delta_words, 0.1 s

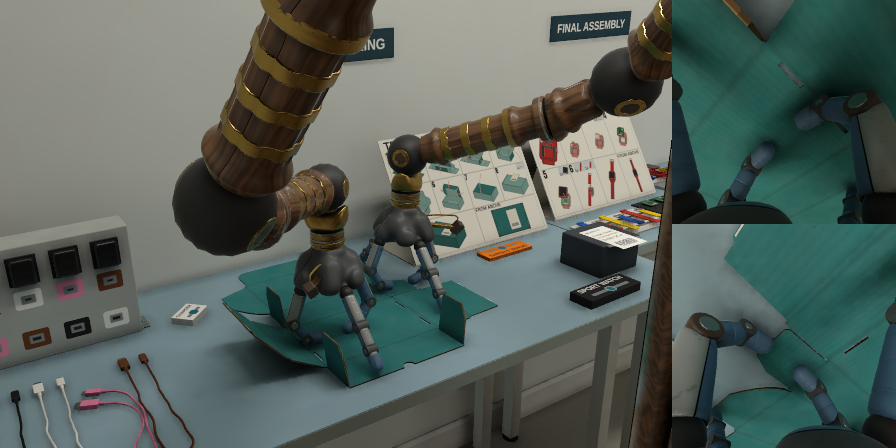R 114 588 1238, -6 100 -3, -87 -7 -49, 41, tips 0 -31 163, 146 0 158, 0 30 163, -146 0 157. L -28 587 1031, 1 100 -2, -87 0 -50, 41, tips 0 30 163, 146 0 158, 0 -30 163, -146 0 157. Base. Camera 590, -1 34 94, 100 4 0

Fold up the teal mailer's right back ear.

R left 4 up 4 near 2 tipaway 0 close 1t500500500i500500500m499501501r500500500 L left 1 down 9 near 1 tipaway 0 open 12t500506504i501500499m498494505r500500500 B500500500
